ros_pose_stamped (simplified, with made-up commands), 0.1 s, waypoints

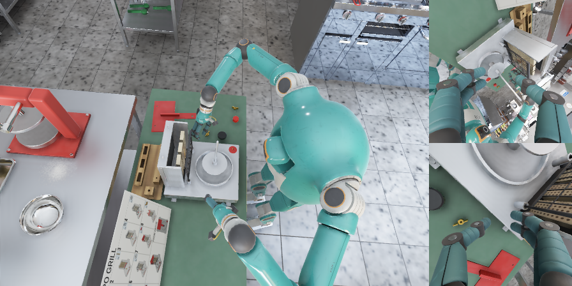R 410 -256 129, 21 32 -92, 76 54 36, 33, tips 0 -26 146, 12 25 146, -12 25 147. L 421 150 335, 14 -62 -77, 63 -54 55, 51, tips 0 34 146, 12 -33 147, -12 -33 147. Base. Camera 508 355 1174, -13 -46 -88, -98 18 5
right_pose: {position: {x: 0.4096, y: -0.2557, z: 0.1293}, orientation: {x: 0.437, y: 0.878, z: 0.194, w: 0.023}}
right_gripper: {position: 0.0334}
right_thumb: {thumb_x: 0.0000, thumb_y: -0.0255, thumb_z: 0.1456}
right_index: {index_x: 0.0115, index_y: 0.0249, index_z: 0.1462}
right_middle: {middle_x: -0.0115, middle_y: 0.0249, middle_z: 0.1465}
left_pose: {position: {x: 0.4210, y: 0.1499, z: 0.3348}, orientation: {x: 0.876, y: 0.341, z: -0.052, w: 0.336}}
left_gripper: {position: 0.0505}
left_thumb: {thumb_x: 0.0000, thumb_y: 0.0344, thumb_z: 0.1455}
left_index: {index_x: 0.0115, index_y: -0.0334, index_z: 0.1470}
left_middle: {middle_x: -0.0115, middle_y: -0.0329, middle_z: 0.1466}
base: {forward: 0.0000, left: 0.0000, turn_left: 0.000}

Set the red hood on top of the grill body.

right_pose: {position: {x: 0.4221, y: -0.2789, z: 0.1230}, orientation: {x: 0.588, y: 0.789, z: 0.175, w: 0.007}}
right_gripper: {position: 0.0340}
right_thumb: {thumb_x: 0.0000, thumb_y: -0.0262, thumb_z: 0.1455}
right_index: {index_x: 0.0115, index_y: 0.0253, index_z: 0.1463}
right_middle: {middle_x: -0.0115, middle_y: 0.0253, middle_z: 0.1466}
left_pose: {position: {x: 0.4219, y: 0.1493, z: 0.3347}, orientation: {x: 0.877, y: 0.340, z: -0.051, w: 0.337}}
left_gripper: {position: 0.0502}
left_thumb: {thumb_x: 0.0000, thumb_y: 0.0351, thumb_z: 0.1455}
left_index: {index_x: 0.0115, index_y: -0.0340, index_z: 0.1470}
left_middle: {middle_x: -0.0115, middle_y: -0.0326, middle_z: 0.1466}
base: {forward: -0.0001, left: -0.0001, turn_left: 0.000}
